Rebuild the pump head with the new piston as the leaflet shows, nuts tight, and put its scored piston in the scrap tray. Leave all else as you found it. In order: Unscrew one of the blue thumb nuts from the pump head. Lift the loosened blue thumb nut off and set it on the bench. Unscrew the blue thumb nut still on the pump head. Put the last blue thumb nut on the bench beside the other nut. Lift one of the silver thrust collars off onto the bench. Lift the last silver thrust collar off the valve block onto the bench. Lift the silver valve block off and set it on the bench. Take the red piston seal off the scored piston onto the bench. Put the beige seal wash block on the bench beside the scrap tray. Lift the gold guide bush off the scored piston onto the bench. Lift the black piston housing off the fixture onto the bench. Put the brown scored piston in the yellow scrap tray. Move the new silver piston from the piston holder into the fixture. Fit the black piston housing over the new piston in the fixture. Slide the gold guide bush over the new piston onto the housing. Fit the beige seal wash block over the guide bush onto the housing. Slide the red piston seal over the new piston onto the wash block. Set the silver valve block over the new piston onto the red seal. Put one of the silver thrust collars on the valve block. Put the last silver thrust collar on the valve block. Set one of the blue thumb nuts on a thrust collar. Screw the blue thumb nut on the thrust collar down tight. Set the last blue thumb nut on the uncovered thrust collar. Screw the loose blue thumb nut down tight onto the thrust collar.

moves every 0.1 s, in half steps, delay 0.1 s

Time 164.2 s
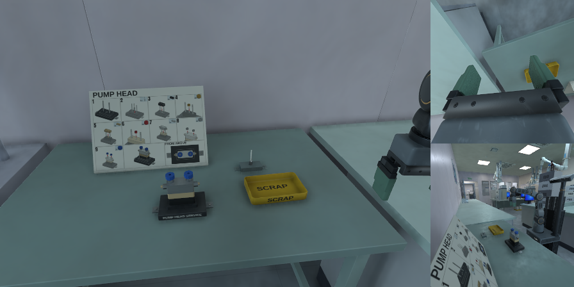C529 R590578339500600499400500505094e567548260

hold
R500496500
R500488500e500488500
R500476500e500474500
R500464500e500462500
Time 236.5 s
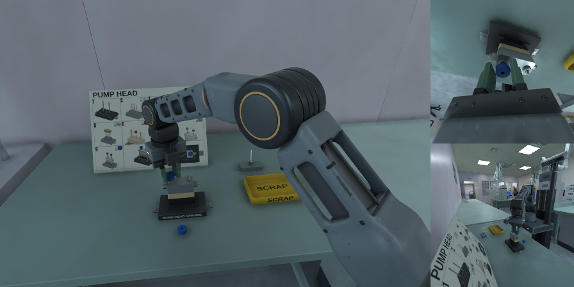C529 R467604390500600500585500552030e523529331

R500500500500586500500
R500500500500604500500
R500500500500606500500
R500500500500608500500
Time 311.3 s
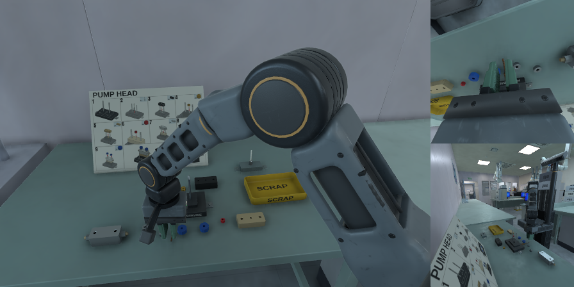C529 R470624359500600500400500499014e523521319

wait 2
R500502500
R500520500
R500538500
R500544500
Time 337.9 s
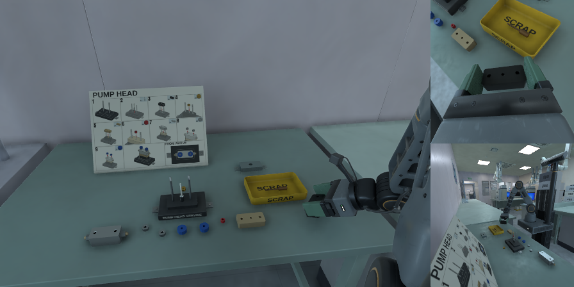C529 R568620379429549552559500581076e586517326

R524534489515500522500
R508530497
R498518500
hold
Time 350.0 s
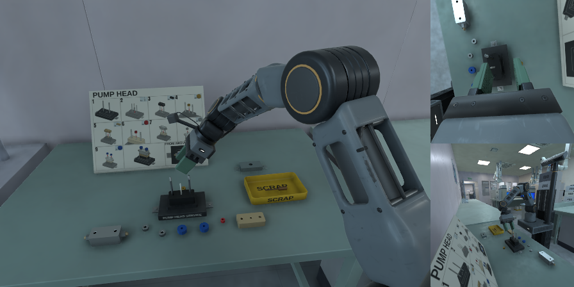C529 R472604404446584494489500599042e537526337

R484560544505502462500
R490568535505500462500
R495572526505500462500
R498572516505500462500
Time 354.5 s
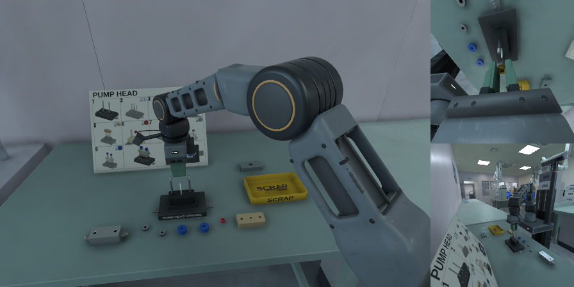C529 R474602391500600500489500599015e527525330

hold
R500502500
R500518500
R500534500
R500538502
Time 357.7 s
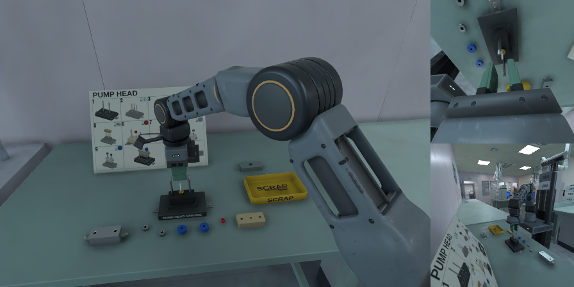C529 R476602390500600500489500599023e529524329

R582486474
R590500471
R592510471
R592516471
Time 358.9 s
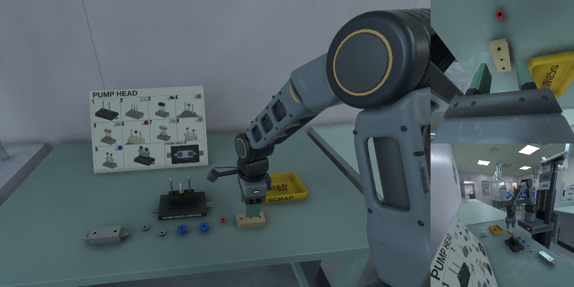C529 R523624375500600500489500599049e548512322

R502524498
hold
hold
hold
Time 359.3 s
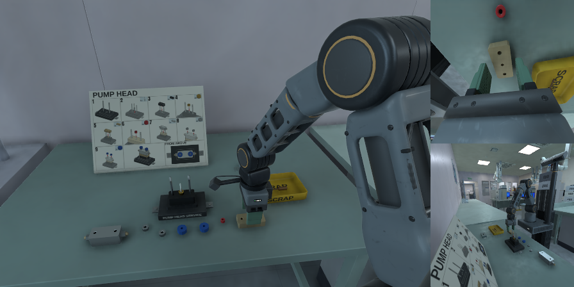C529 R523627375500600500489500599049e547513323

hold
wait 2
R500514502
R502526502
R502530500
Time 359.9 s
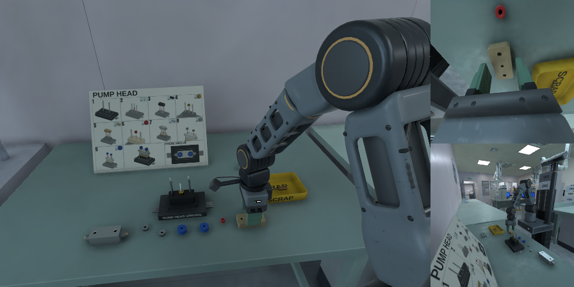C529 R523629375500600500489500599049e546515325

R500524500
hold
R500504500
hold
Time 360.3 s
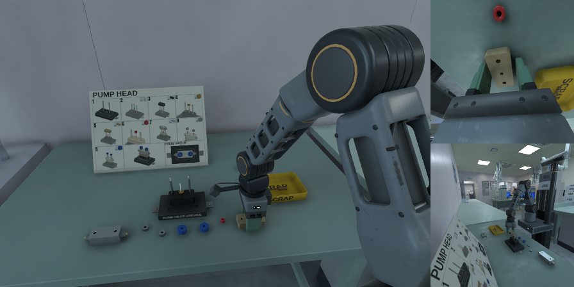C529 R523633375500600500489500599049e545516327

R500500500500500500460
R500500500500500500460
R500498500500500500460
R500498500500500500460
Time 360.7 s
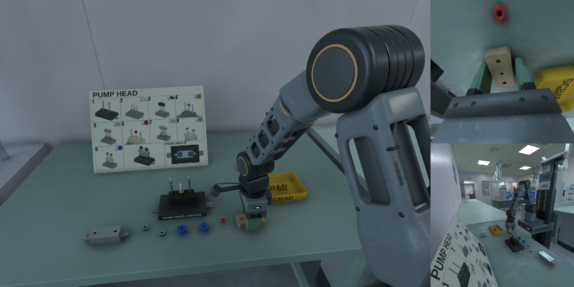C529 R523633375500600500489500599038e545516327

R500500500500500500462
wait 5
R500492500
R500480500
R494454501
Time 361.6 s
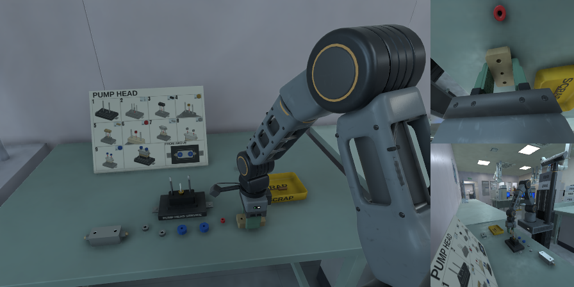C529 R523631375500600500489500599036e546515326

R485430504
R468416510
R454418514
R437430520
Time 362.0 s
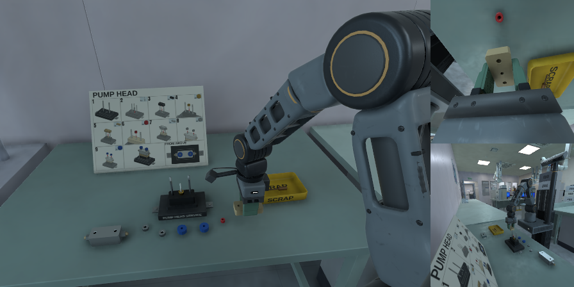C529 R519616377500600500489500599036e548511318

R427442523
R418454526
R412462527
R408472529
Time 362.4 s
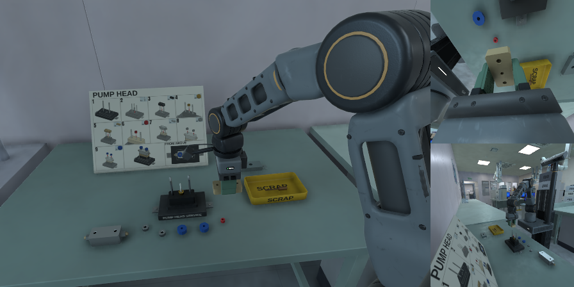C529 R502604382500600500489500599036e542514321

R408480529
R408488529
R412494527
R431500522
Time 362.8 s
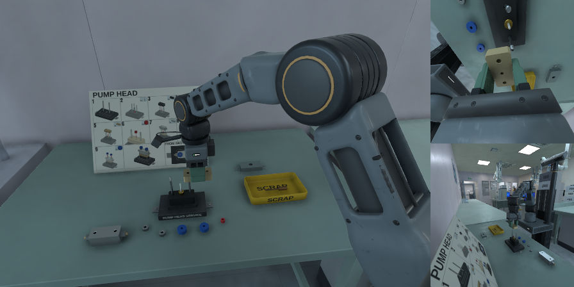C529 R482600388501600500489500599036e531522327

R454506514
R477504507
R494502503
hold
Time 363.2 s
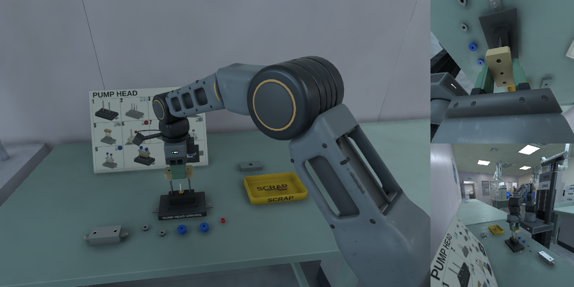C529 R473601391500600500489500599036e527526330

hold
hold
R502506500
R502516500
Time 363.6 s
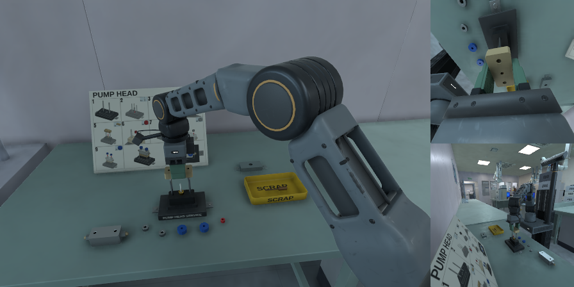C529 R473602391500600500489500599036e527526330

R500526500
R500532500
R500538500
R500544500
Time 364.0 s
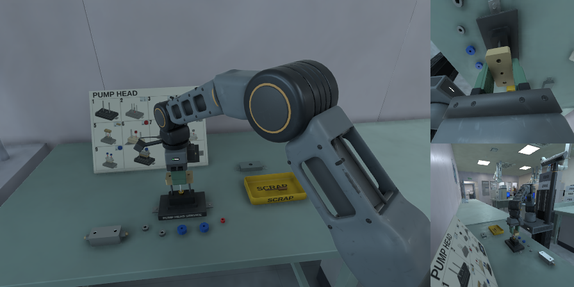C529 R473609391500600500489500599036e526527331

R500546500
R500544500
R500534500
R500524500
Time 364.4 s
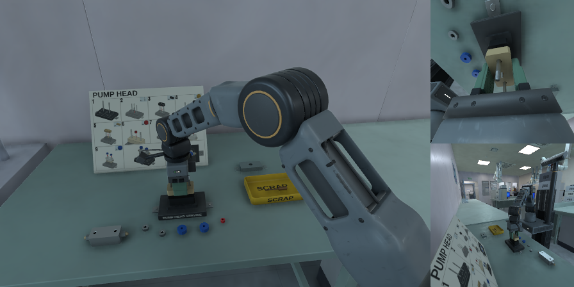C529 R473618391500600500489500599036e524530334

hold
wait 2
R500502500500500500510
R500502500500500500506
hold
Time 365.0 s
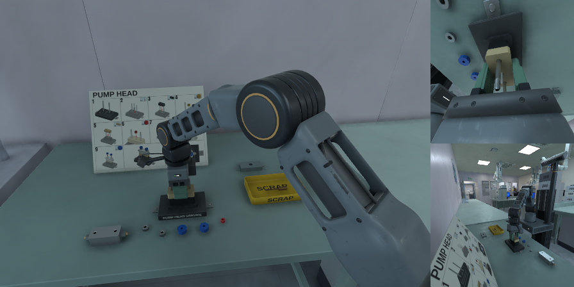C529 R473619391500600500489500599038e524531334

hold
hold
hold
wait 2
R502480500
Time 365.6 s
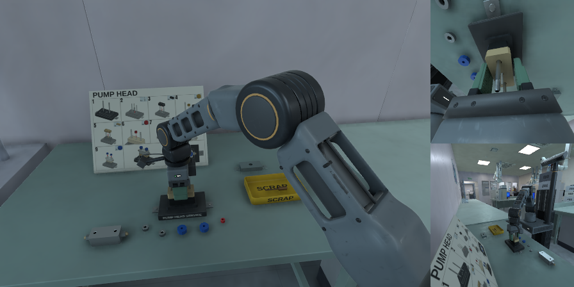C529 R473619391500600500489500599042e524531334

R502462500
R500450500
R500446500
R500446500
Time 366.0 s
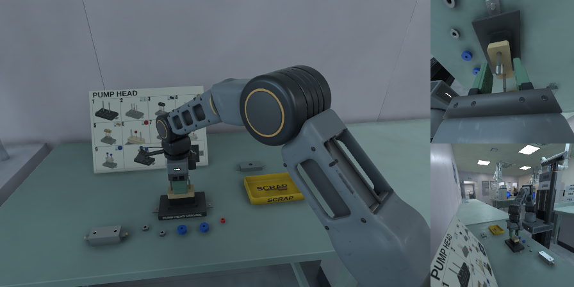C529 R473611391500600500489500599042e526528332

R506446497
R534458484
R565474468
R584500458
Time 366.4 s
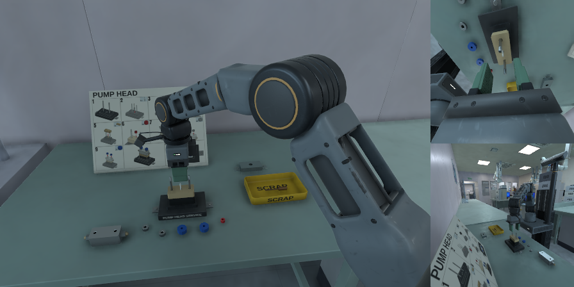C529 R478601389500600500489500599042e532520326

R588526457500500500483
R584552460
R573570465
R554586474
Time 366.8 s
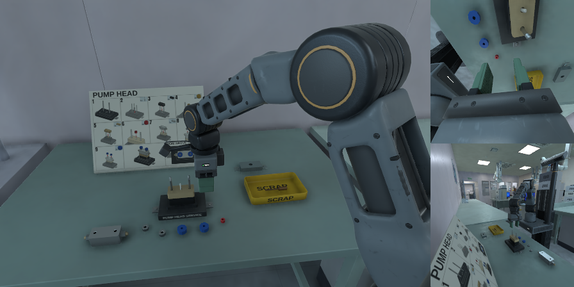C529 R497608380500600500489500599041e540514321

R536592484
R519580490
R509556495
R502530498
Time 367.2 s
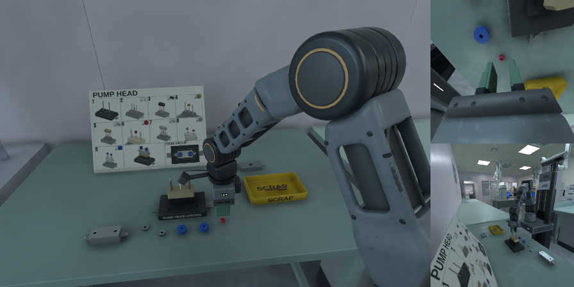C529 R503626376500600500489500599025e538518326

hold
hold
hold
hold
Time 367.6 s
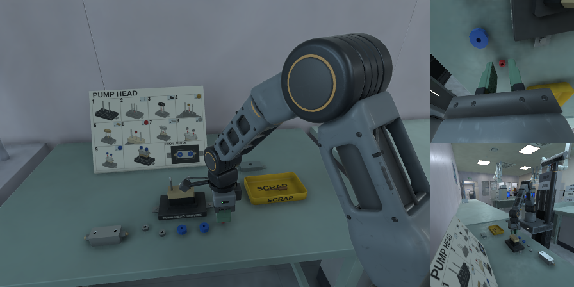C529 R504629376500600500489500599025e537518327

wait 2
R502512500
R502524500
R502526500
R502520500
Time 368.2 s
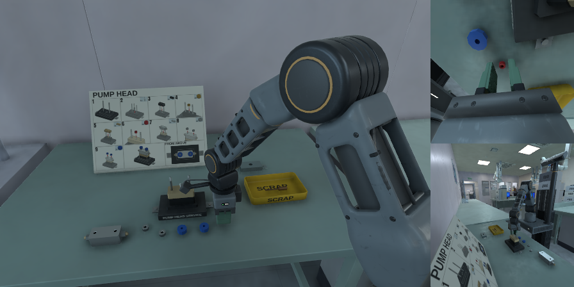C529 R504632376500600500489500599025e536520328

hold
R500502500
R500500500500500500475
hold
hold
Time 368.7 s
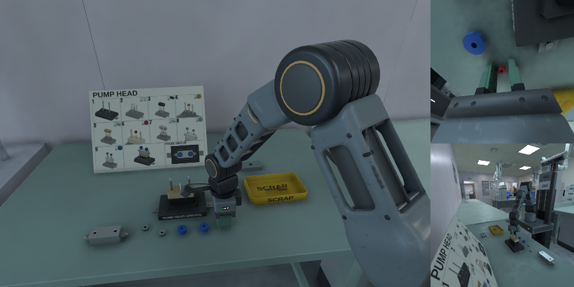C529 R504634376500600500489500599025e536520329

hold
hold
hold
hold
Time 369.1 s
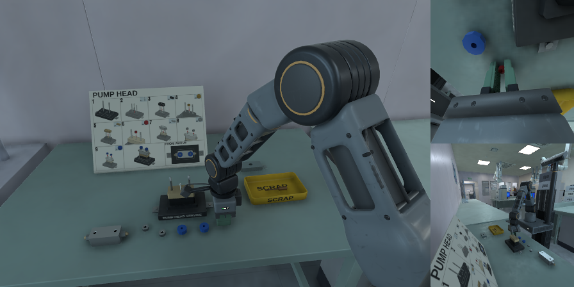C529 R504634376500600500489500599012e536520329

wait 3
R500492500
R500480500
R498456502
R494432503
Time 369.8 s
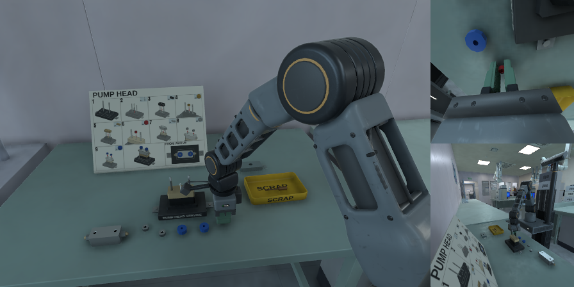C529 R504629377500600500489500599012e537518327

R483418508
R472414513
R459420519
R446430526
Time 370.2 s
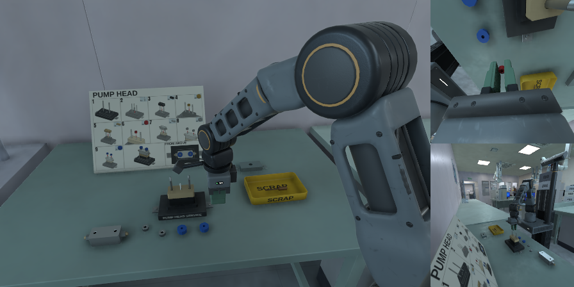C529 R498611379500600500489500599012e540514321

R434444532
R427458535
R423472537
R425486535
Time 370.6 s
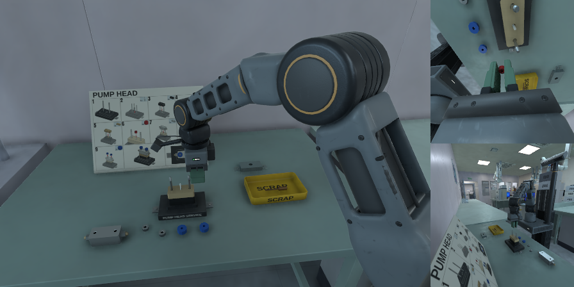C529 R483601387500600500489500599012e533519326

R442502529
R461512519
R481508510
hold
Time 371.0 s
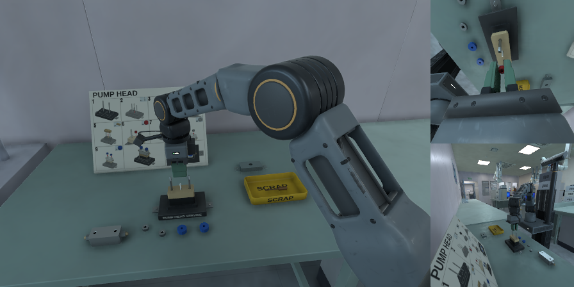C529 R473602391500600500489500599012e527526330

hold
hold
R502520500
R502536500
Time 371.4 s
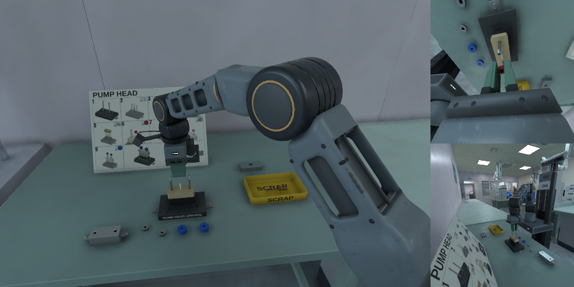C529 R473604391500600500489500599012e527526330

R500540500
R500532500
R502528500
R502524500
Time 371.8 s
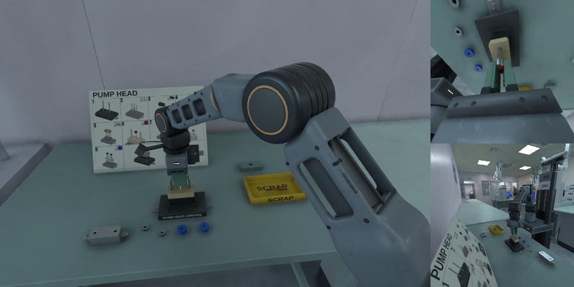C529 R474611391500600500489500599012e525528332

R500524500
R500534500
R500540500
R502538498
